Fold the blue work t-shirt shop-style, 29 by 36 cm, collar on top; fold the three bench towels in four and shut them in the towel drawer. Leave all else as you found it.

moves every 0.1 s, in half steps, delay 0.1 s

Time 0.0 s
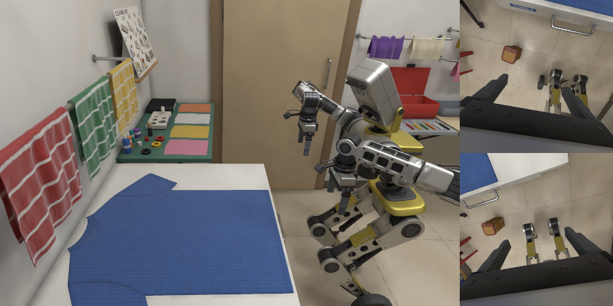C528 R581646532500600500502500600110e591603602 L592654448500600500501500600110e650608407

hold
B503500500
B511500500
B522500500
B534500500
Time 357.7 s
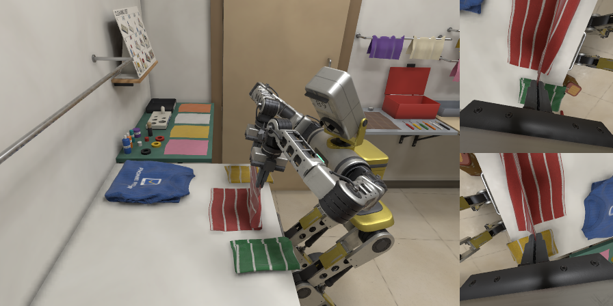C528 R526643504477597499403477498002e536600575 L528643455477597499597523503002e570611393

R540494499500500510500 L540496499500500510500
R542496500500500510500 L542496500499500509500
R540498499499500509500 L539498500499500509500
R532498500500500507500 L532498500500500507500
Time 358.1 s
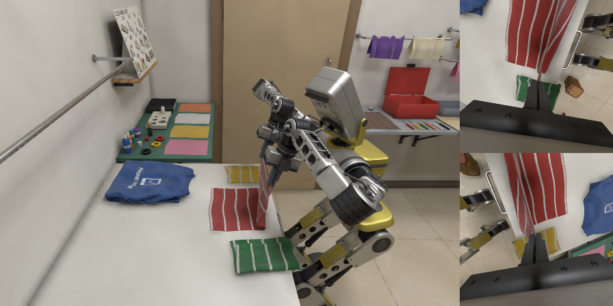C528 R535642503469595499405469497002e539595575 L537642455470595499595530503002e575610390

R522500501501500506500 L522500501501500506500
R510500500 L510500500
R503500500 L503500500499500502500
hold
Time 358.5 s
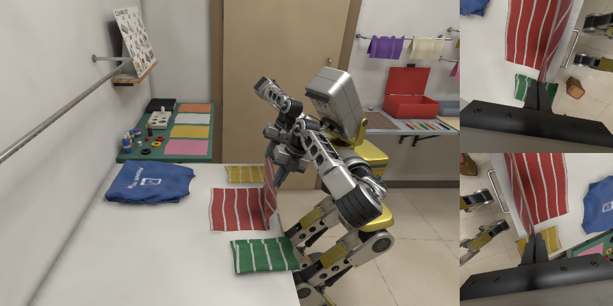C528 R539642503466594499406466498002e541593574 L541642455466594499594534503002e578610388

hold
hold
R500500500499500502500
hold
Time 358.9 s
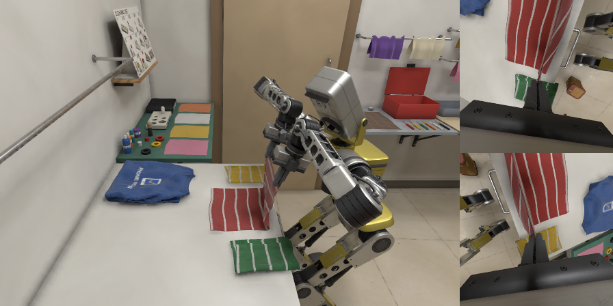C528 R539642503466594499406466498002e541593574 L541642455466594499594534503002e578610388

hold
hold
hold
hold
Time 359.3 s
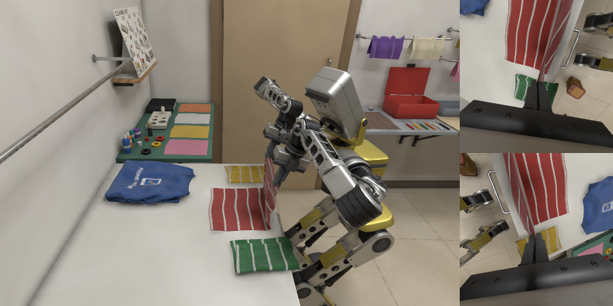C528 R539642503466594499406466498002e541593574 L541642455466594499594534503002e578610388

hold
hold
hold
hold
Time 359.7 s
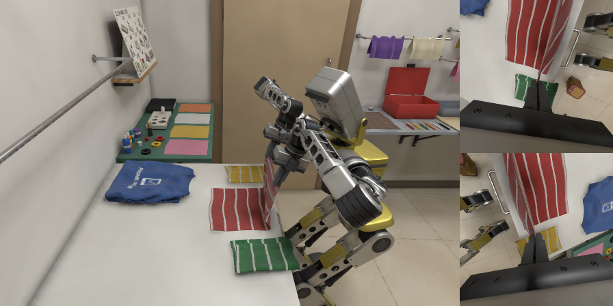C528 R539642503466594499406466498002e541593574 L541642455466594499594534503002e578610388

hold
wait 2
R497500500 L497500500
R490500500501500498500 L490500500501500498500
R480500501501500496500 L480502501501500496500
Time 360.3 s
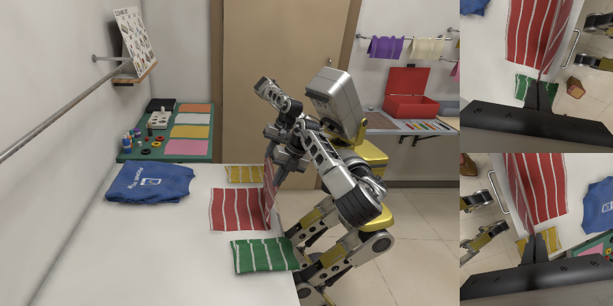C528 R539642503466594499406466498002e541593574 L541642455466594499594534503002e578610388

R468502500500500493500 L466502500500500493500
R458502500499500492500 L456502501500500493500
R456502501499498492500e493516507 L454504499500500493500
R456504501500498493500e492514504 L454506499499502492500
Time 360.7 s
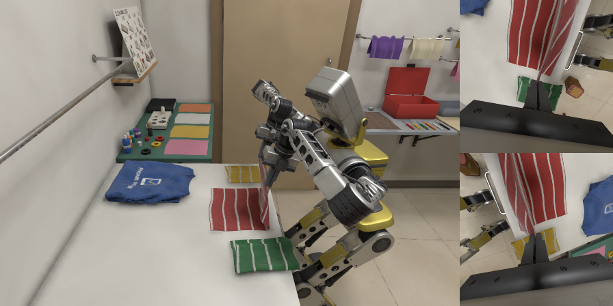C528 R530643503473596499404473497002e538597575 L532643455472596499596528503002e573611391

R457508499501500491500e488516499 L454508499500502490500
R455512498500500490500 L454514499501500491500
R455520498499500492500 L454520499500498493500
R456526501500500493500 L456526501500500493500e478506517
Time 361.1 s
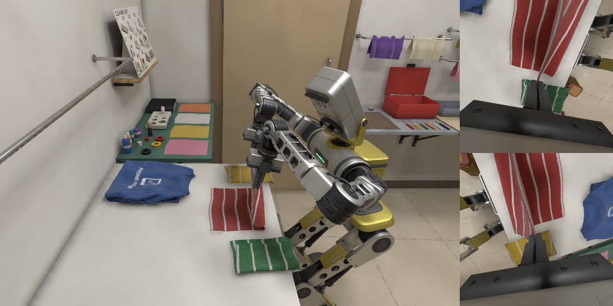C528 R522645503479598499402479497002e536600575 L523645454479598500598521503002e568612394

R456530501500500493500 L458530500500500493500
R458534500501500491500 L458534500501500491500
R461536500501500491500 L460536501501500491500
R461534500500500493500 L463534501500500493500
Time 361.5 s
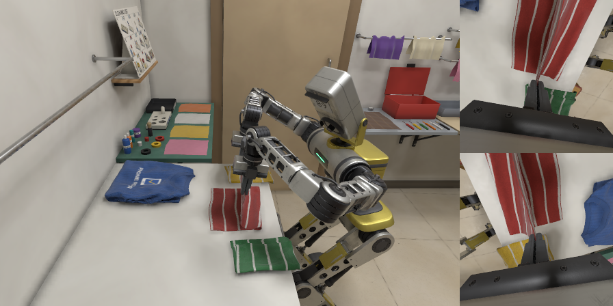C528 R512652503485599500401485497002e533606574 L513652455486599500599514503002e563615398

R464534499499500494500 L466534500499500494500
R467536499499500494500 L467536499499500494500
R468538500500500493500 L468536500499500494500
R470538501500500493500e491516491 L470538501502500494500
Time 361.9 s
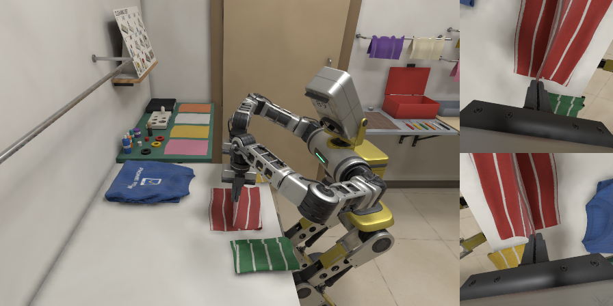C528 R505659503490600499401490497002e530611573 L506659455490600499599510503002e559618401

R473538500501500496500 L470538501502500494500
R474536499501500496500 L473538500499500494500
R476534500499500494500 L476536500499500494500
R477534501499500494500 L477532501
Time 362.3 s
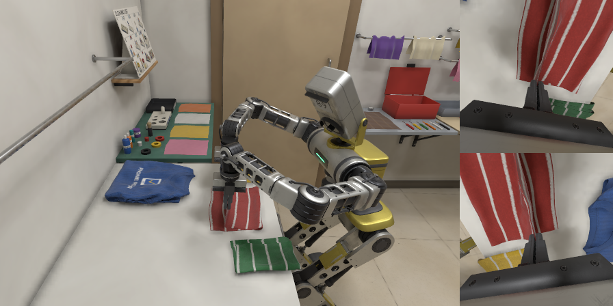C528 R499668503495600500400495497002e528615571 L500668455495600500600505503002e555623405

R478532499 L478532499501500498500
R480532501 L480532501500500497500
R480530501500500497500 L483530500e491508513
R483530500 L482528502500500497500e494506513
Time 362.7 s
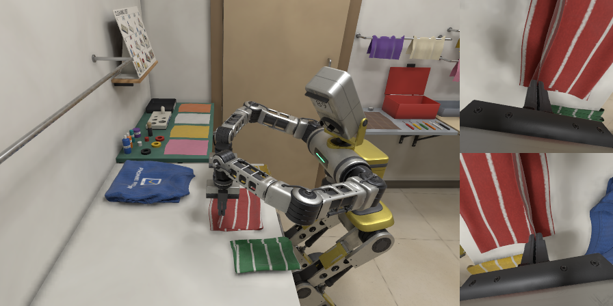C528 R494675504497600500400497497002e526620569 L495675455498600500600502503002e552626408

R484528498500500497500 L483528500
R486526500 L486528500501500498500
R489520502501500498500 L489522502501500498500
R493514503 L492514501
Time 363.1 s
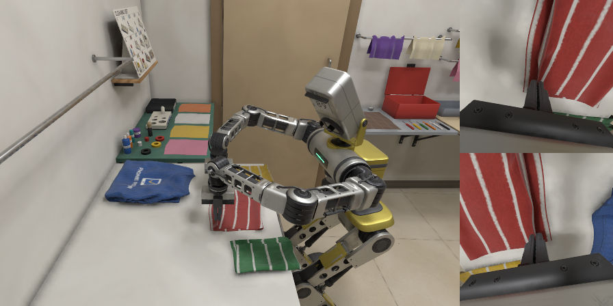C528 R491681503499600499400499497002e525624568 L492681455499600500600501503002e550629411

R497508500 L496506499
hold
R500500500
hold
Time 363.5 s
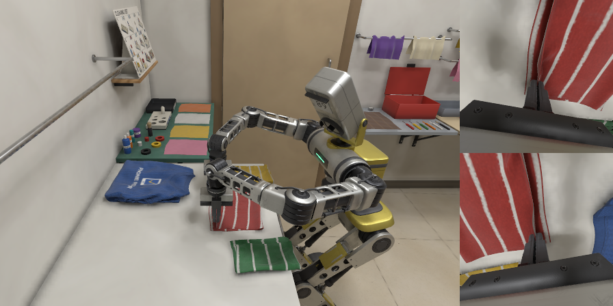C528 R490682504499600500400499497002e525625567 L491682455499600500600501503002e549630412

hold
hold
R498500499 L493500500
R496500499 L486500500
R496500499 L481502499
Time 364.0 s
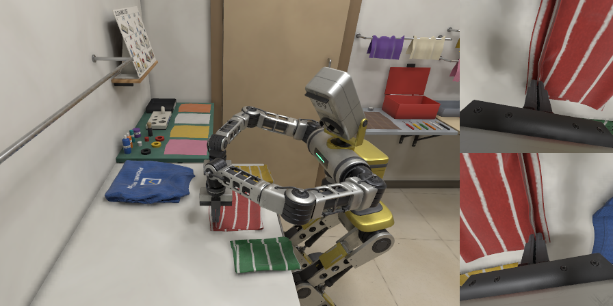C528 R490682504499600500400499497002e524625567 L490682455499600500600501503002e549630412

R494500501498500499514 L481500499498500499514
R490500500 L481500499
R486500500500500500534 L480500501500500500528
R480500498 L476500500
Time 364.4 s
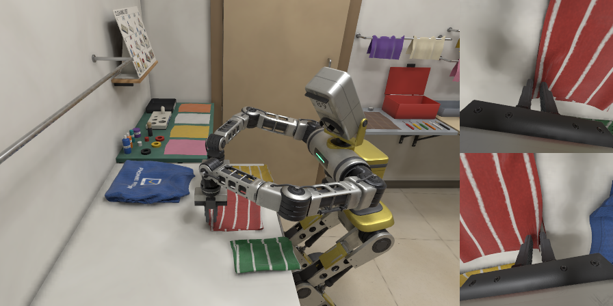C528 R488682504499600499400499497030e524625567 L486682455500600500600500503030e547630416

R473500500e497496480 L473500500
R480496501 L483496500
R493488500 L496490499
R500472500 L500472500
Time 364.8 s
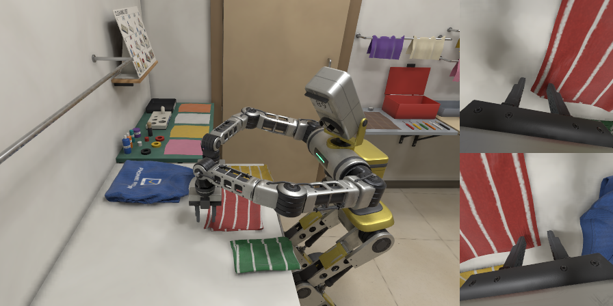C528 R484681503499600500400499497044e524625564 L482682455500600500600500503044e545630421

R500462500 L500460500
R500472500 L500470500
R500490500
hold
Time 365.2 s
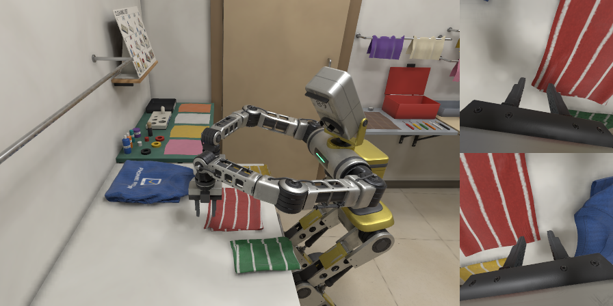C528 R484676504499600500400499497044e525622563 L482676455500600500600500503044e545628421

hold
R510496500500508500500 L500498500500494500500
R520492499499516502500 L501494498500486500500
R528488498499524504500 L504490498500476500500
R535486495499530504497 L506488499500470500500
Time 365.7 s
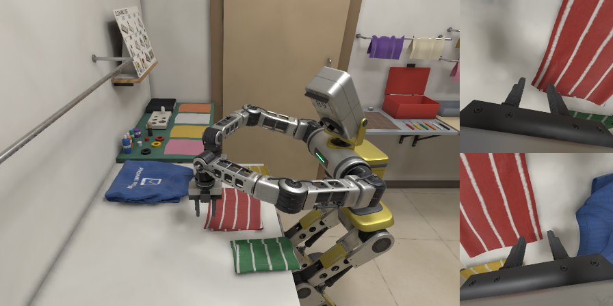C528 R486675503499600499400499502044e525622565 L482675455500600500600500508044e545627421

R539484493499532504500 L504488498500466500500e505486496
R540486492499532504500 L504490498500466500500
R541490490498534503500e507478507 L507492497500468500500
R540490489498534503500 L507494497501468498500
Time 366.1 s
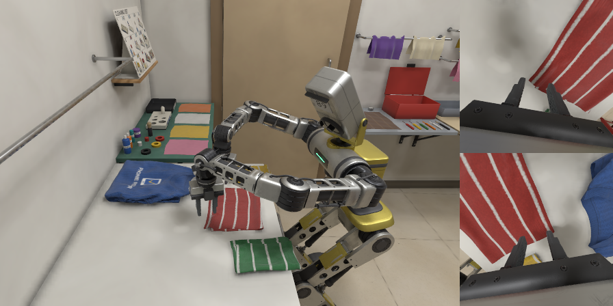C528 R494671502494600500403495525041e526618568 L483673454500600500595501532044e546625420

R538494488498532503500 L504496498501468498500
R538498485498532503497 L504498498500468500500
R538500480497534505497 L507500497500470500500
R540500474497534505500 L507500497500470500500
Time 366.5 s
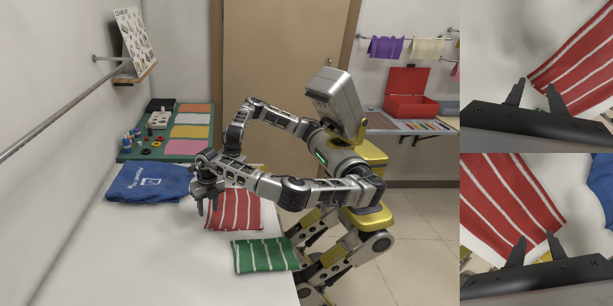C528 R502670499491600500413493549038e527615569 L484672454500600500585500553044e547625419

R541500470495532504500 L506502499500472500500
R541500466495532504500 L506502499500472500500
R539500462495534504500e504480466 L506502499500472500500
R539500459495534504500 L507502497500472500500
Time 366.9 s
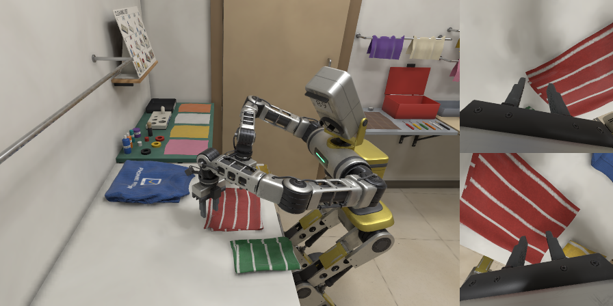C528 R511670493487599499428492569038e528612565 L485672453500600500571500571044e547625417

R535500457497532505500 L507502497500472500500
R532500454495532504497 L506502499502472501500
R525500454495532504500 L504504498502472501500e506492492
R521500453495530504500 L504504498501470498500
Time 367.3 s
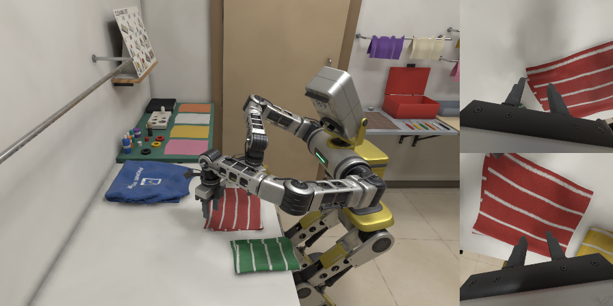C528 R519670483484599499448492585035e529608555 L486672453500600500554500584044e548625416

R517504448495528504500 L506504499501468498500
R516506443495528504500 L504506501501466498500
R514510439494528505500e514496439 L506510499500466500500
R514512439492528504500e515498440 L504512501502468501500
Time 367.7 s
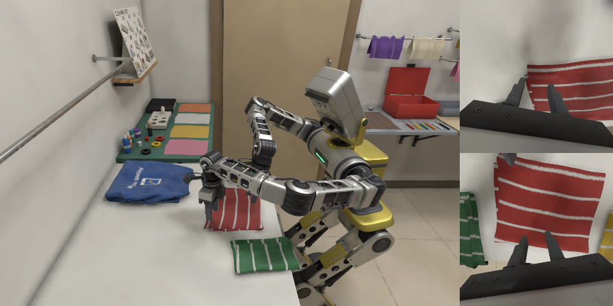C528 R523671472481598500468494595035e530607543 L487673453500600501532499595044e549624415

R511512442492526504500e515504444 L504512501503468500500
R508514450494526505500e515508447 L506514499501468498500
R506516460495522504500e513508458 L504516498500472500500
R505518469496518502500e510508468 L503518500502478501500
